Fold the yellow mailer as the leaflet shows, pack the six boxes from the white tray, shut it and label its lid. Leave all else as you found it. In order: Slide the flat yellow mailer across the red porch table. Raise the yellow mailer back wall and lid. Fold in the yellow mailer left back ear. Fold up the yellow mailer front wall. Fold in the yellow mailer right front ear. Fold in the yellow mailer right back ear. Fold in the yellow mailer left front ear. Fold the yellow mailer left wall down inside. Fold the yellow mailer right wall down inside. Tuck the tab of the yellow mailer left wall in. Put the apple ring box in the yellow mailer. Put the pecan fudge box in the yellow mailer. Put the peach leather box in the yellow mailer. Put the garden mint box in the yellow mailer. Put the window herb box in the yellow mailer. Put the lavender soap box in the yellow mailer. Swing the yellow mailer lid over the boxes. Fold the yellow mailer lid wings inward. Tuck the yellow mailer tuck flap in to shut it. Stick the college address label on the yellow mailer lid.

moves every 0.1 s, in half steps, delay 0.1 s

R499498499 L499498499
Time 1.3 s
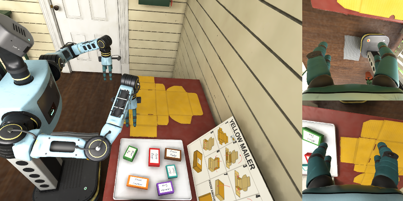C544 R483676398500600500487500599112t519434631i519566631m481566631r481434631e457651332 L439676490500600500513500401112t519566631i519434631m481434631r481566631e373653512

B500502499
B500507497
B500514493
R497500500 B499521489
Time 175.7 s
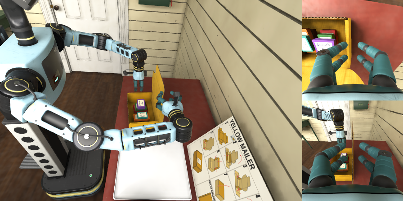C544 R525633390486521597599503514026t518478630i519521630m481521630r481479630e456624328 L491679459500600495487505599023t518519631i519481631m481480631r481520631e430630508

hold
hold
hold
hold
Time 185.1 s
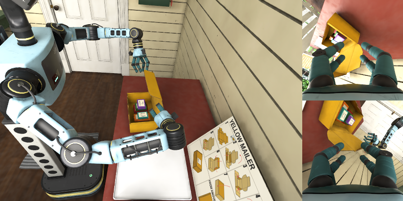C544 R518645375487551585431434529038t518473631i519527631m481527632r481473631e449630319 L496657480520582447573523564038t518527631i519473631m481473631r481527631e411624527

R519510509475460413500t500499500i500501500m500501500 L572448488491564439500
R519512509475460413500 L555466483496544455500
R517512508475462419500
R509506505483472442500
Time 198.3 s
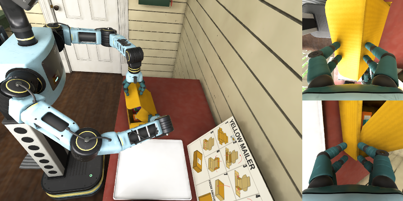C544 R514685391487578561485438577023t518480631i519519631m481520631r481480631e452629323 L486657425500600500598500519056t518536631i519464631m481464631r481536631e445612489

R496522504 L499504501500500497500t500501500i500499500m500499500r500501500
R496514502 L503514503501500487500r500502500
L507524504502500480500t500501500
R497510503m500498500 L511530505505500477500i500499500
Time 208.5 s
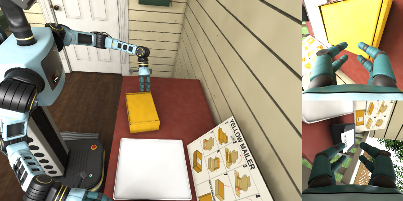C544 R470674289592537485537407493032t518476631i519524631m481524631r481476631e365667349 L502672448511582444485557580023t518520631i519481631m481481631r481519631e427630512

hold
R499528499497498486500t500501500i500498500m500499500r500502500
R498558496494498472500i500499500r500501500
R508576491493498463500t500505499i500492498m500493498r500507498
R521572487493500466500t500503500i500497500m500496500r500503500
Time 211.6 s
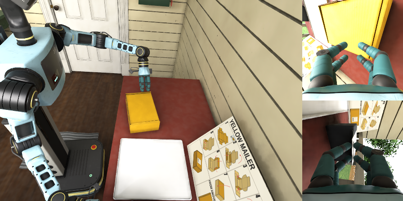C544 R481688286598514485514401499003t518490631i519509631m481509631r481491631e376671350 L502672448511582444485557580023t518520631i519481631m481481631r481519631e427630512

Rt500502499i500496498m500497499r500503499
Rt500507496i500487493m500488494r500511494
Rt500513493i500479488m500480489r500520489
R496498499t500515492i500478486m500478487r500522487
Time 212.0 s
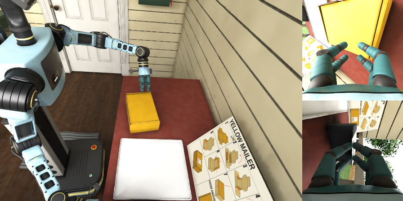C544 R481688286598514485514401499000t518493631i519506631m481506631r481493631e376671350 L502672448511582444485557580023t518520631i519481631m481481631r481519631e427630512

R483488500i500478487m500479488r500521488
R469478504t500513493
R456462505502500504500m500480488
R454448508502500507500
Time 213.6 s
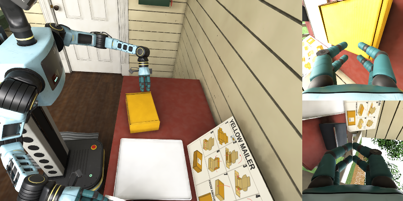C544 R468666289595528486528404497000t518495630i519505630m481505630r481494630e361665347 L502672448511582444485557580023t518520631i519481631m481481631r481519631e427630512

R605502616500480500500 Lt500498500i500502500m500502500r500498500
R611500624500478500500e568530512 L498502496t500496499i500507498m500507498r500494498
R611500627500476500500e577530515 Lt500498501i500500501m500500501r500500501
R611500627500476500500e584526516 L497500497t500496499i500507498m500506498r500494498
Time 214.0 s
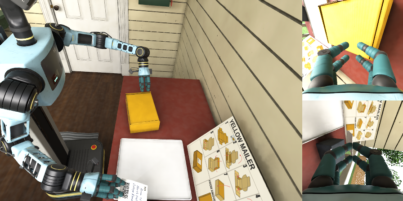C544 R481666302596528494528404499000t518495630i519505630m481505630r481494630e369669349 L502673448511582444484557580017t518518630i519484631m481484630r481516630e427630512

R607502631500476500500e585522520 L497500497t500499501i500499501m500499501r500500501
R600502636501476501500e583516529 L498500496t500497499i500506498m500506498r500495498
R585502646501478501500e568510545 L498500496t500501501i500498501m500498501r500502501
R565502655500482503500e550502555 L498500496t500497499i500505499m500505499r500495499
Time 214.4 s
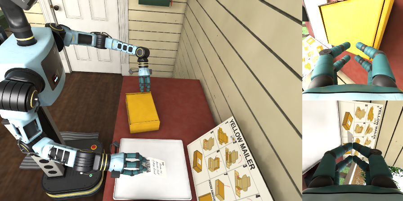C544 R503667328596528508528404503000t518495630i519505630m481505630r481494630e383673353 L502673447511582444485557581011t518514631i519488630m481487630r481513630e427630512

R534504665500486503500e517498546 Lt500499501i500498502m500499502r500501502
R511504660499490501500e494498524 L497500497t500496498i500506498m500506498r500495498
R497502613e485502483 Lt500501501i500498501m500498501r500502501
R495500558m500479487e490504449 Lt500500501
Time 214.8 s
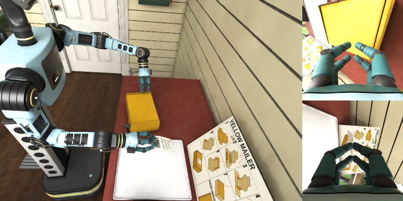C544 R512668355594529516529404506000t518495630i519505630m481505630r481494630e388673360 L502673447511582444485557580007t518512630i519489630m481489630r481511630e427630512

R496500518e498502426
R495502520501498501500e500500434 L498498496t500499500i500501500m500501500r500500501
R481506567e489498495 L498500496i500500501m500500501
R472506603e481496543 L497500497
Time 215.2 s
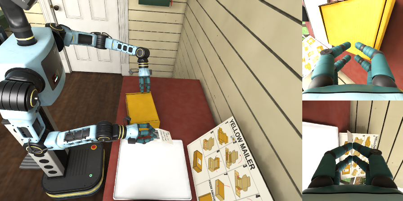C544 R512668363594529517529404506000t518495630i519505630m481505630r481494630e386674351 L502673446511582444485557580008t518512631i519489631m481488631r481512631e427630512

R477502588501498501500e489498529 Li500499500
Re505500480
Re515502440
R488502527e511502453 Lt500498499i500504499m500505498r500496499
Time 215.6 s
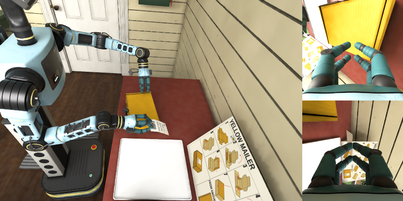C544 R508669378594530518529405506000t518495630i519505630m481505630r481494630e384673355 L502673447511582443485558580007t518512631i519488631m481488632r481511631e427630512

R470506579500500503500e492500517 L500500494t500495498i500509497m500510496r500491497
R448506627 L498500496t500498499i500502499m500504498r500497499
R431504652499500504500e457486592 Lt500495498i500507496m500509496r500492496
R437500628e472490553 L496500499t500501501i500500501m500500501r500499500
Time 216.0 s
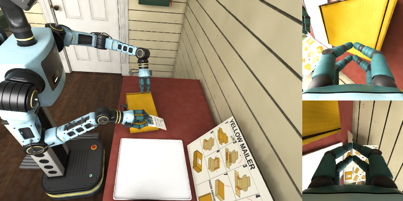C544 R504670388593531518531405506000t518495630i519505630m481505630r481494630e383673355 L502673445511582444485557581000t518509630i519493629m481493630r481507630e427630511

R460498575e500500503 Lt500497499i500507498m500507497r500492497
Re520508470 Li500506498
R477502533500498503500e511504486 Lt500498501i500501502m500502501r500498501
R453504576e495496517 L498500496i500501502r500498501
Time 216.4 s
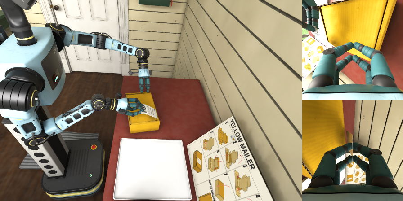C544 R496670405593533517532405507000t518495630i519505630m481505630r481494630e380672360 L501674446511582444485557580000t518508630i519495629m481494630r481506630e427630511

R443504589e491494527 Lt500497501
R461500562e498496517 L497498500t500498499i500503499m500503499r500497499
R482498525 Lt500496498i500506497m500506497r500493497
Lm500507497
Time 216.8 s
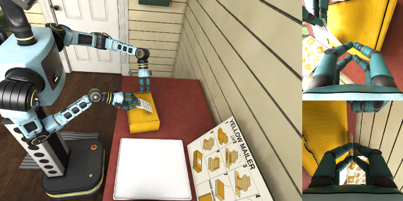C544 R489671417592534517533406507000t518495630i519505630m481505630r481494630e379672363 L501674446511582444485557580000t518507631i519494632m481493632r481507632e427630511

hold
hold
hold
R499500499
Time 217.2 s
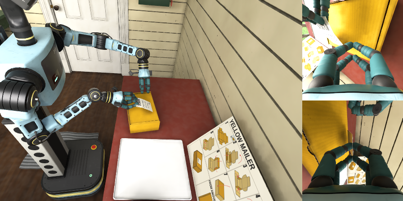C544 R489671418592534518533406507000t518495630i519505630m481505630r481494630e379672363 L502674445511582444485557580000t518507631i519495631m481494631r481506631e428630511

R498502496 L496498496i500505498m500505498r500494498
hold
hold
Lt500497499
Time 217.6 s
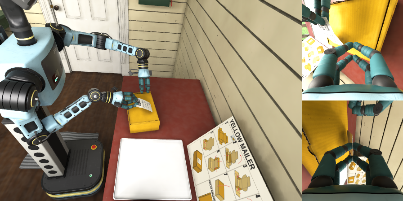C544 R489671418592534518533406507000t518495630i519505630m481505630r481494630e379672362 L501674445511582444485557580000t518507631i519495631m481494631r481506631e428630511

L499498499r500495498
Li500504498
R497502497 L498498496
R497512497499500501500 L500502489m500505498
R494526497499500504500 L502504480
R491534497499500510500 L502506474t500498499m500504498
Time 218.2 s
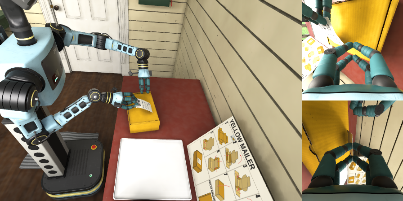C544 R488672418592534518534406507000t518495630i519505630m481505630r481494630e379672362 L502674444511582444485557580000t518507631i519495631m481494631r481506632e428630511

R490534496498500517500 L504506473
R490528496496500524500 L504508473r500496498
R491522497494500530500e527506506 L504508473r500496497
R493518499494500533500e541508506 L502508474
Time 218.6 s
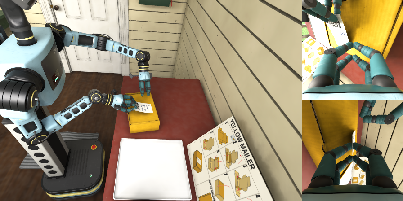C544 R487678417588544517543410509000t518495630i519505630m481505630r481494630e379671363 L502675440511582444485557580000t518508631i519495631m481493631r481506631e429631508

R494514497492500534500e546506510 L502506474
R496510499492500534500e550504514 L504506473m500504498r500496498
R497506500494500533500e551504513 L503506470
L504510455
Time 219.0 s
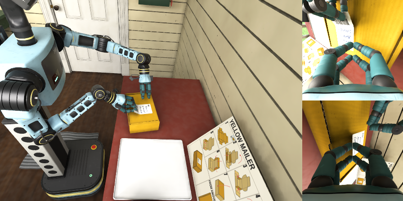C544 R486681417577562515560421512000t518495630i519505630m481505630r481494630e385673364 L503677435511582444484557580000t518508631i519495631m481494631r481506631e431632505

L508514442
L510518435
L508520442i500503498
L505526460r500496498
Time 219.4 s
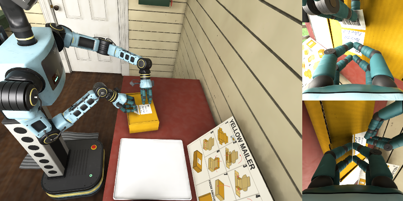C544 R486682417573567514565426513000t518495630i519505630m481505630r481494630e390673365 L505680426510582444485557580000t518508631i519495631m481494631r481506631e434633499

L499530480m500503498
L493526493
Rt500512494i500479488m500478486 L487516496
Lt500495497i500511495m500511495r500491496
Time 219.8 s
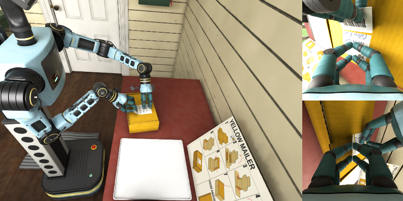C544 R486682417573567514565426513000t518495630i519505630m481505630r481494630e390673365 L506683422511582444485558580000t518506630i519494631m481493631r481505630e435635495

Lt501489494i500522488m500523488r500481490
L494508497t501483490i500531479m500531479r500474482
Lm500531480r500474483
Li500530480
Lm500531480
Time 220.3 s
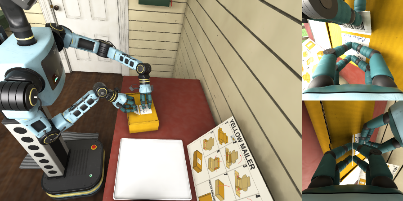C544 R486682417573567514565426513000t518495630i519505630m481505630r481494630e390673365 L504684422511582444485558580000t518503628i519494631m481492631r481502628e435636496

hold
L497506497t500483491i500531480m500532480r500474483
hold
Rt500508496i500485492m500484491r500515492
R497498497t500502499i500495498m500495498r500505498 L497510497
Rt500499500i500501500m500501500r500499500 L497512497
R494496497t500497500i500504500m500503500r500497500
Rt500499500i500501500m500501500r500499500
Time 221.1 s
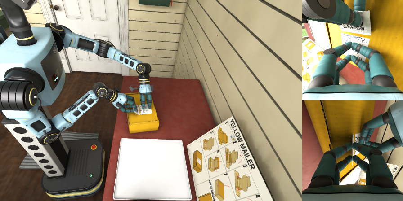C544 R486682417573567514565426513000t518493630i519507631m481506631r481493631e390673365 L504684422511582443485558580000t518503628i519494631m481492632r481501628e435636496

R494494497t500498500i500502500m500502500r500498500 Li500532479m500533478
R494494497t500492500i500508500m500509500r500492500
R494494497t500490499i500509500r500490499
Rt500491499m500508500r500491499
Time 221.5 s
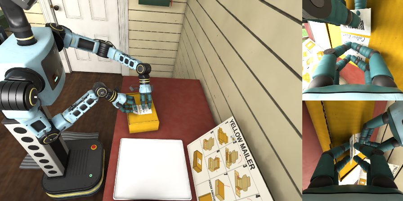C544 R486682417573567514565426513005t518488631i519510631m481509630r481488631e390673365 L504684422511582443485558580000t518502628i519493631m481492632r481501628e435636496

Rt500494499r500494499
R491496497t500497500
R487496496t500502500i500496499m500496499r500505499
R480496495t500508498i500487496m500488496r500514496
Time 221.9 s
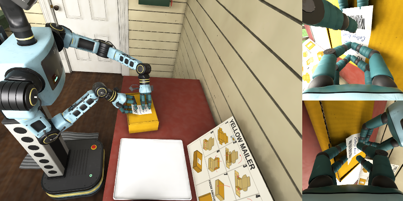C544 R486681417573567514565425513021t518480630i519517631m481517631r481480631e390673365 L504684422511582443485558580000t518502628i519493631m481492632r481501628e435636496

R476496494t500514496i500480492m500480492r500522492
R473496494t500513495i500482492m500482492r500520492
R473496494t500506498i500491497m500491497r500512495
R474494492t500501500i500498500m500498500r500507497
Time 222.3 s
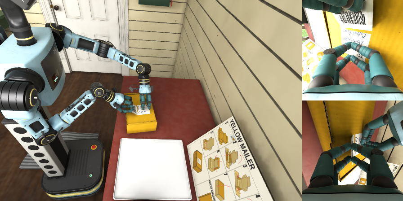C544 R482681416573567514565425513000t518491628i519503626m481503626r481491629e387673364 L504684422511582443485558580000t519502628i519493632m481491632r481500628e435636496

R471490492t500498502i500501501m500501502r500503499
R466484487499500501500t500499501m500502501r500502499
R468468470499502504500t500500499m500500499r500501499 Lt500486492i500533478
R473450450499502507500r500501499
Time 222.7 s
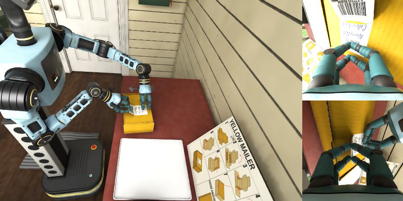C544 R478680415573567515566426513000t518489629i519504628m481505628r481488631e384673362 L504684422511582443485558580000t519501628i519493632m481491632r481500628e435636496

R483438431496502510500t500498499i500502500m500502499r500500498 Lt500486492
R492438427496500510500t500496500i500504500m500504500r500500497
R496456446t500492502i500512502m500512503r500497498
R499478472t500490503i500514503m500514504r500495499
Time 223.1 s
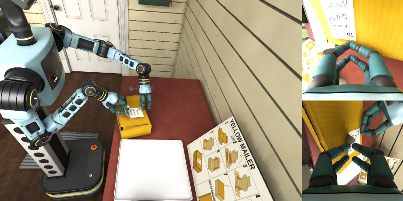C544 R475671405569571514569429514004t518487628i519507628m481507627r481484631e383673361 L504684422511582443484558580000t519499627i519491632m481492632r481501629e435636495

R501494490497502503500t500493502i500512502m500512503r500493500
Rt500496501i500508501m500508502r500494500
Ri500505501m500505501r500495500
R500500500r500496501
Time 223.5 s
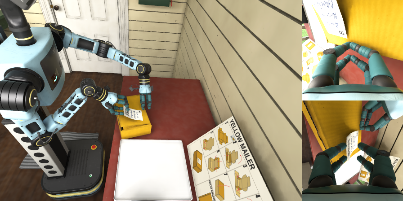C544 R475669402568572513571431514025t518479631i519520630m481520630r481477630e385673362 L504684422510582443484558580000t519499627i519491632m481492632r481501629e435636495

hold
Rr500499501
R503500500m500501500
Rr500501500
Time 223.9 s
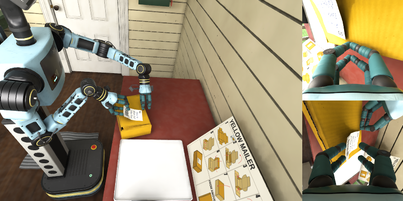C544 R475669403568572513571431514027t518478631i519522631m481522631r481474631e385673362 L504684422510582443484558580000t519499627i519491632m481492632r481501629e435636495

R503500500r500502500
Rr500502500
Rr500503500
hold
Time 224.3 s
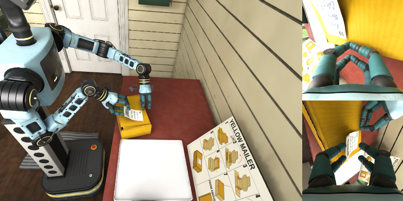C544 R475669403568572513571431514027t518478631i519522631m481522631r481476631e385673362 L504684422510582443484558580000t519499627i519491632m481492632r481501629e435636495

hold
R500500500r500501500
hold
R499500501501498499500
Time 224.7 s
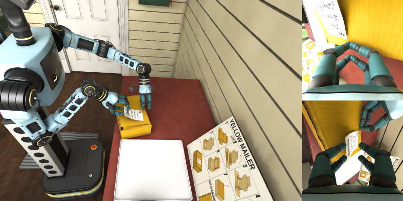C544 R475669403568572513571431514027t518478631i519522631m481522631r481478631e385673362 L504684422510582443484558580000t519499627i519491632m481492632r481501629e435636495

R496500504503494494500
R496500507503492491500
R496500507503490491500
R496500507503490491500
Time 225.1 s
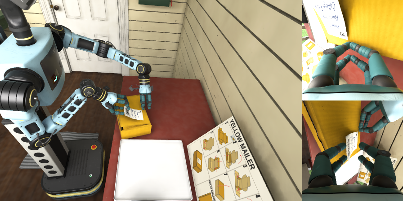C544 R475669404570570516568428516027t518478631i519522631m481522631r481478631e384673360 L504684422510582443484558580000t519499627i519491632m481492632r481501629e435636495

R495500509503490491500
R493500507503490491500
R493500507503490491500
R496500507503490491500
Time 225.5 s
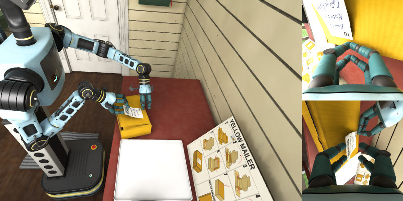C544 R474669405572566521563425519027t518478631i519522631m481522631r481478631e382673356 L504684422510582443484558580000t519499627i519491632m481492632r481501629e435636495

R496500507503490491500
R497502506503492494500r500499499
R497502503
R499500501
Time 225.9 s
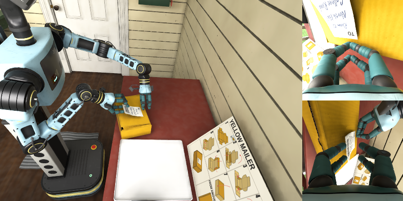C544 R474669406574562526559422521027t518478631i519522631m481522631r481478631e380673353 L504684422510582443484558580000t519499627i519491632m481492632r481501629e435636495

hold
hold
Rr500500501 L500508500
R500504500 L500494500
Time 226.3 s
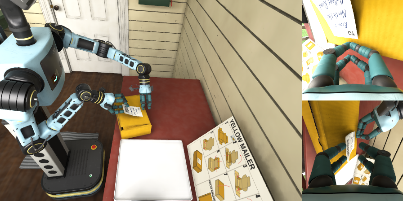C544 R473669407574562526558422521027t518478631i519522631m481522631r481477630e380673352 L504684422510582443484558580000t519499627i519491632m481492632r481501629e435636495

R499510499 L497476500503502497500m500533478r500476483
R497514497 L490456499512514490500t500492496i500527484m500526485r500482489e509472511
R494514497 L477440495524530484500t500501500i500509494m500510494r500498498e517456508
R494514497 L466446490536546476500t500508502i500497499m500499499r500509502
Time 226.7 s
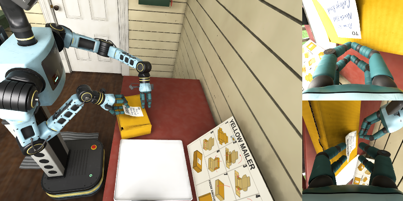C544 R474671407574562526559422521027t518478631i519522631m481522631r481477631e379673351 L504680422510584446489555583000t519503629i519493632m481491632r481501629e436634496

R494514497 L459462488544558470500t500509502i500494499m500496499r500511502
R497514497 L459476486549566469500i500494500
R497514497r500501500 L460482484549570472500t500505501i500495500m500495500r500507501
R497514497 L467488480546574478500
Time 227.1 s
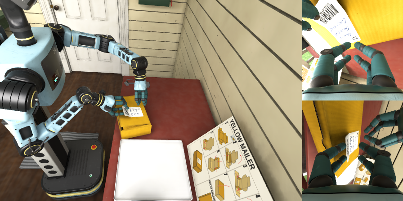C544 R473673406574562526558422521027t518478631i519522631m481522631r481477631e378672350 L497674420511593465527531591008t519512631i519488631m481488631r481511631e439626496

R497514497 L474494478542578482500t500503500i500497500m500497500r500503500
R499510499 L484502474538582489500
L491508472534584496500t500502500i500498500m500498500r500502500
Rt500499500r500499500 L496514472533584501500
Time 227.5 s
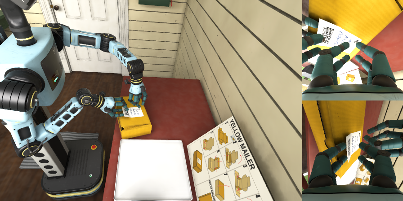C544 R473675406574562526558422521027t518478631i519522631m481522631r481479631e377672349 L493673417509598484569505572014t519515631i519485631m481485631r481515631e443621489

L498520470531580502500
L498534476526564502500e510490437
Rt500499501 L495546485517544502500
Rt500498501 L497540492
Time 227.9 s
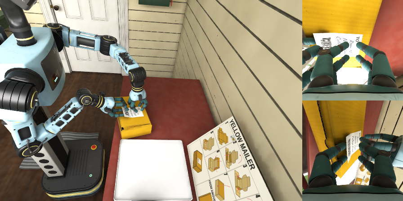C544 R473675406574562526559422521027t518478630i519522631m481522631r481478631e377672349 L493677413504600498592497538015t519516631i519484631m481484631r481516631e446619476

Rr500498501 L497526497
L497514500
R497500500t500501500 L497512500
L497512500
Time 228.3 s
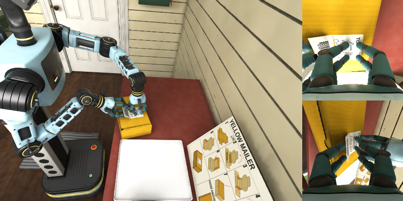C544 R473675406574562526559422521029t518477631i519522631m481522631r481477632e377672349 L492682412503600501596497529015t519516631i519484631m481485631r481516631e446620473

Rr500501499 L499512501i500499501
L499512501m500499501
L500512500
L499512501500500500500
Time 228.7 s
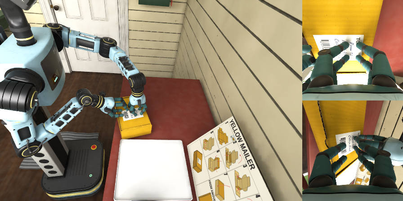C544 R473676406574562526558422521028t518478631i519522631m481522631r481477631e377672349 L492683412503600501596497529015t519516631i519484631m481485631r481516631e446620473

hold
hold
R510484469497500506500 Lm500498501
R522468436495500514500t500499499i500502500m500501500r500499500
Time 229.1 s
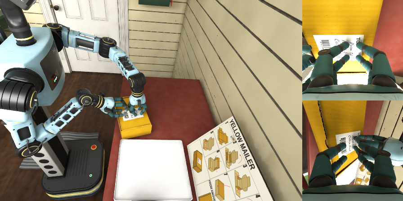C544 R473675406574562526559422521028t518478631i519522631m481522631r481478631e377672349 L492683412503600501596497528015t519516631i519485631m481485631r481516631e446620473

R532456411492500520500
R536454407491502524500t500495500i500505500m500505500r500495500 L499510501i500498501
R536454407491502527500 L499494501
R536458404489504529500t500494500i500506500m500506500r500494500 L492476500
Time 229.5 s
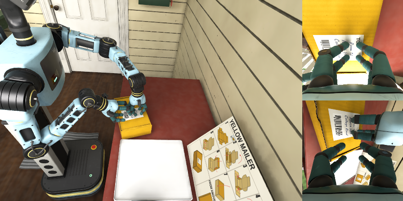C544 R478669391566572523567430524034t518475631i519525631m481525631r481475631e385673348 L492683412503600501596497529015t519516631i519485631m481485631r481516631e446620473

R534458403488504530500t500494500i500506500m500506500r500494500 L470472494m500497501
R531460406488504530500t500495500i500506500m500506500r500494500e619486497 L444478486i500500499m500499500
R527464419491504527500t500493500i500508500m500508500r500492500e616474444 L433490483i500501500m500501500
R525470430492504523500e608454371 L439496483500500500500
